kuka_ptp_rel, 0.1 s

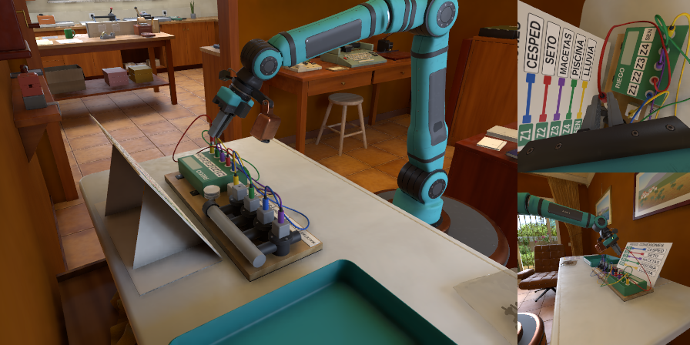R joints -8 7 97 -12 43 -115, 844 80 209, 56 -6 -83, -65 -64 -40, 13. Camera 980 999 558, -24 -86 -46, -96 27 -1

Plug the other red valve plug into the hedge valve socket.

PTP_REL {A1 -1.31, A2 -0.91, A3 1.24, A4 -2.55, A5 -0.18, A6 -1.03}
GRIP(0.2)
